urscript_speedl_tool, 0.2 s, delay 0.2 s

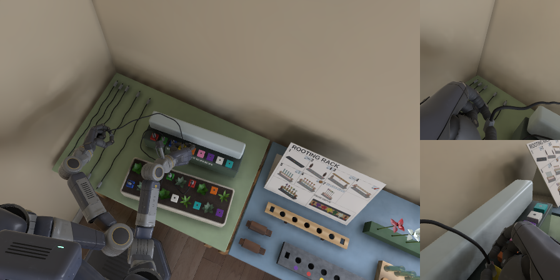R -10 1331 487, -1 68 73, 100 -2 3, 9, tips 19 29 107, 18 62 108, 7 45 63, -10 43 56, -22 42 51. L -296 1237 483, 71 62 34, 43 0 -90, 2, tips 16 -34 107, 18 -58 109, 6 -45 63, -10 -43 56, -22 -42 51. Base. Camera 1477, 8 93 36, 100 -8 0

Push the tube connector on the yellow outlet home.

speedl(in_tool([0.003, 0.000, 0.000, 0.00, 0.00, 0.00]), a=5) # right
rq_move(236) # right
set_thumb([0.000, 0.000, 0.000]) # right
set_index([0.000, 0.000, 0.000]) # right
set_middle([0.000, 0.002, 0.008]) # right
set_ring([0.003, -0.007, 0.004]) # right
set_little([0.003, -0.005, 0.015]) # right
speedl(in_tool([0.000, 0.000, 0.000, 0.00, 0.00, 0.00]), a=5) # left
rq_move(255) # left
set_thumb([0.000, 0.000, 0.000]) # left
set_index([0.000, 0.000, 0.000]) # left
set_middle([0.000, 0.000, 0.000]) # left
set_ring([0.000, 0.000, 0.000]) # left
set_little([0.000, 0.000, 0.000]) # left
set_base([0.000, 0.000, 0.00])
